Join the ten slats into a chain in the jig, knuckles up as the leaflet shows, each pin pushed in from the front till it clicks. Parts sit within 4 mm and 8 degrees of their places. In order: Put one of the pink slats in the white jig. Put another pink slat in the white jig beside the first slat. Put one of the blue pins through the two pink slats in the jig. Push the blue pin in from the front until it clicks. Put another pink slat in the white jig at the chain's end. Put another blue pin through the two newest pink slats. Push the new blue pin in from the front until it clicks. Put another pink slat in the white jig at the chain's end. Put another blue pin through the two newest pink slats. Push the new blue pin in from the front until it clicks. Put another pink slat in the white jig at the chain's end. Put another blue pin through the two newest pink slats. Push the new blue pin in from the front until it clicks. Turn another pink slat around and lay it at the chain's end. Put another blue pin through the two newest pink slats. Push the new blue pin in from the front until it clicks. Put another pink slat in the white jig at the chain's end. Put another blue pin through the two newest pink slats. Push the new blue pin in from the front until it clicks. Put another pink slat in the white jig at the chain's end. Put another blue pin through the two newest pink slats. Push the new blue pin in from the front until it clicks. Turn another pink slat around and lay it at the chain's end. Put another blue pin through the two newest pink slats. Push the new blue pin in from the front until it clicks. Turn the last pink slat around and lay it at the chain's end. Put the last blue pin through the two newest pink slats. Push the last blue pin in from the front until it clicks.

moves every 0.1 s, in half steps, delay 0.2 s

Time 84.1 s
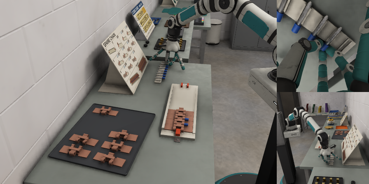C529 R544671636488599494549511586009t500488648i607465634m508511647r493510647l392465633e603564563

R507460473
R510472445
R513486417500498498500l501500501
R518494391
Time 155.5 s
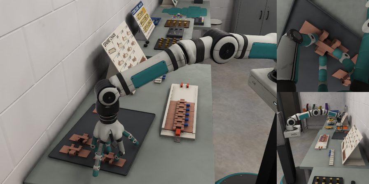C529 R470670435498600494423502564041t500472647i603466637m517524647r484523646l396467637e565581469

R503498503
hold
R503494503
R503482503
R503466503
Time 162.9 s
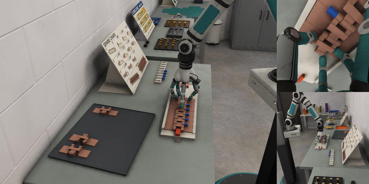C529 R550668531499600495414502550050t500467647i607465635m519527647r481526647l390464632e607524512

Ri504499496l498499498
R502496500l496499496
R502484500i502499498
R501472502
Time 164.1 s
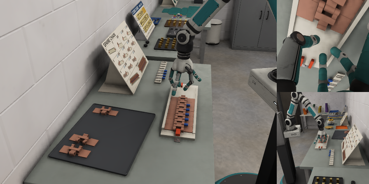C529 R549661546497600495431502572029t500478647i612463629m514519647r486519647l390464632e611523515

R488506621498566501500t500504499i497501503m499498499r502497499l499500499
R488504621498568501500t500501500i501500500m499498500r501498500l497499497
R488504621498568501500m499499500r501499500l497499497
R486504618496566501500t500502499i497501502m498498499r501499499l499499499
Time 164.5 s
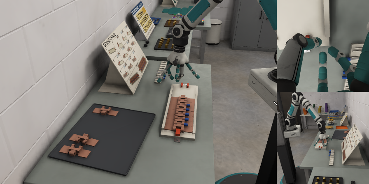C529 R545662571494600494473504596021t500483646i611464630m511515646r489515646l391465632e607528527

R487504614496564501500t500500501i500500499m499499500r501499500l497499497
R489504609496562501500t500502499i501500499m499498499r501499499l498499498
R491504593496554501500i501499499l501500500
R494502573498542501500t500499501i504498496m501501501r499501501l497499497
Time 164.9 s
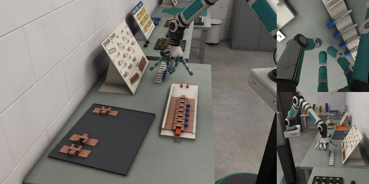C529 R542664596491599494522508597018t500483646i608465633m510514646r490514646l390464632e604538540

R495500550500528502500t500501500i503499497m499499500r500499500l498499498
R498498531500518502500i501500499l499500499
R499498512t500499500i504499496m500500501r500500501l496499496
R501498502i504499496m501501501l496499496
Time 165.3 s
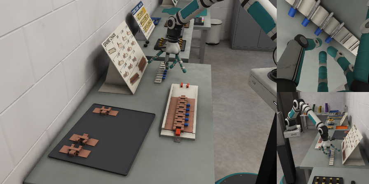C529 R541664611488599494548511587017t500484646i609465633m510513646r490514646l391464632e603546549

R502498499502500500500i506498494l496499496
Ri506498494l497499498
hold
Ri504499496l496499496
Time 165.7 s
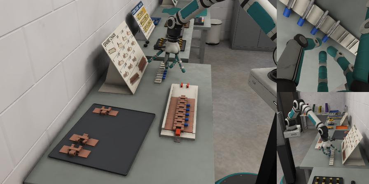C529 R540665612488599495550511586018t500483646i609465633m510514647r490514647l391465633e603547550

hold
R501496496i504499496
Ri504499496
hold
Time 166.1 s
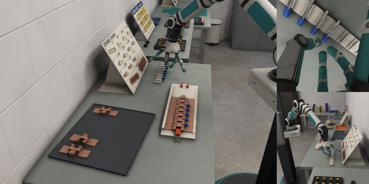C529 R540664612488599495550511586018t500483646i610465632m510514647r490514647l387464629e603547550

hold
R499506498
R494516499
R494522499
R494522500
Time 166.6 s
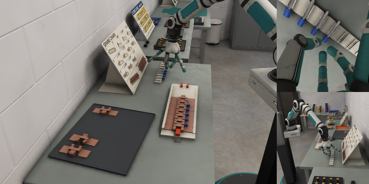C529 R540665612488599495550511586018t500483646i610465632m510514647r490514647l387464629e603547550

R498520500
R500516498
hold
R503502497
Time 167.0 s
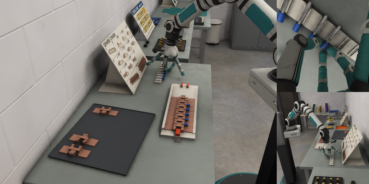C529 R538670612488599494550511586018t500483646i610465632m510514647r490514647l387464629e601550552

R502498499t500501501i503499497m499498500r502498500
R502498499t500504501m497495500r503496500
Rt500505500r503495500
Rt500506499m496495499r503495499
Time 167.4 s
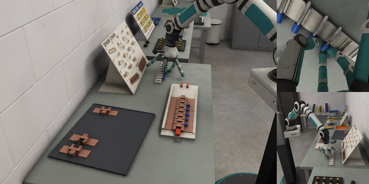C529 R539671612488599495550511586018t500483647i610465632m510514647r490514647l387464629e600551552

Rm498498499r503495499
Rt500502499r501499499
Rt500503498i501499499m498497498r502499498l502501502
Rl504501504
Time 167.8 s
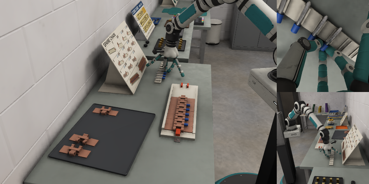C529 R539671612488599495550511586009t500487647i610465632m508510648r493509647l387464629e600551552

Ri500499500l504501504
Rt500502499i499500500l504501503
Rl501500501
R502494499
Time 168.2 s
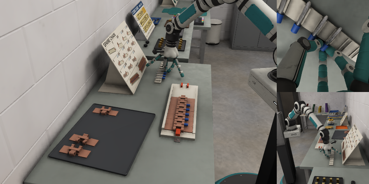C529 R539671612488599495550511586009t500487647i611464631m508510647r493510646l389464631e600551552

R502482499i498501502r501498500l501500501
R502468499l501500500
R503458495
R506454485
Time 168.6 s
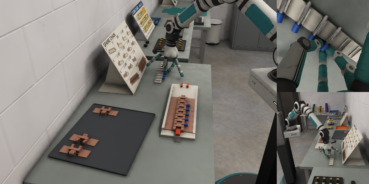C529 R539670612488599495550511586009t500487647i609464632m508510647r493510647l391464632e601550551

R513464464500500498500l501500501
R523478442
R533492413500500498500
R540496393502502499500
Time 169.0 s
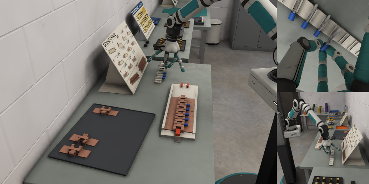C529 R540662609488599495550510586009t500487647i607465634m508510647r493509647l392465633e603544547

R542498383503502497500
R545498381
R545498379501500496500
R545498379
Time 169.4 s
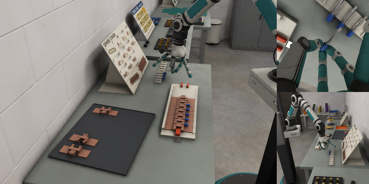C529 R547661588490599497551508586009t500487647i607465634m508510647r493509647l393465634e608532535

R545498379501500496500
R545498381
R545500381502500499500
R545500381503500497500
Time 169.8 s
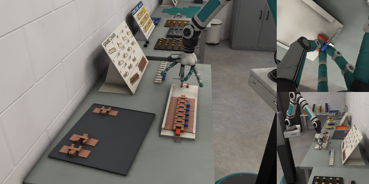C529 R557661562492600498551506586009t500487647i607465634m508510647r493509647l393465634e615523522

R542500385
R540500393500500498500r502499499
R531508413499500498500
R519516435499500498500
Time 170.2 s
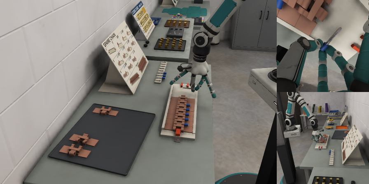C529 R566662537493600501552503586009t500487647i607465634m508510647r493509647l393465634e623517509

R506522460499502498500
R499522479499500498500
R496518493499500498500
R497510497
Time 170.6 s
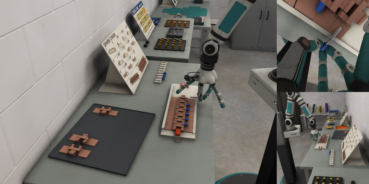C529 R570665522495600502552501585009t500487647i607465634m508510647r493510647l393465634e624516504

hold
hold
hold
hold
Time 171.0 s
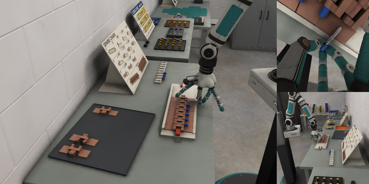C529 R569667520496600501552501585009t500487647i607465634m508510647r493510647l393465634e621517504

R501500502
R501500504
hold
hold
hold
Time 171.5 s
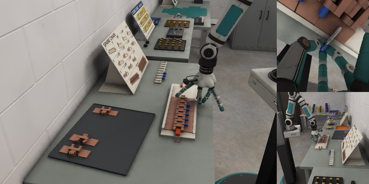C529 R569668521496600501552501585009t500487647i607465634m508510647r493510647l393465634e621517505

R496500501499496496500
R491500502498494491500
R491500502498496493500
R493500502
R493498502
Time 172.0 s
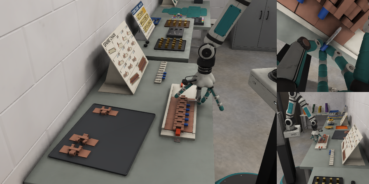C529 R568668521499600500550500586009t500487647i607465634m508510647r493510647l393465634e619518505

R493498502500500500500
R493498502
R495500503
R498500501
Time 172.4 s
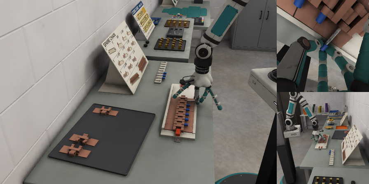C529 R567668521500600500550500587009t500487647i607465634m508510647r493510647l393465634e617518506

hold
Rm498498499r502498498
hold
Rt500503498
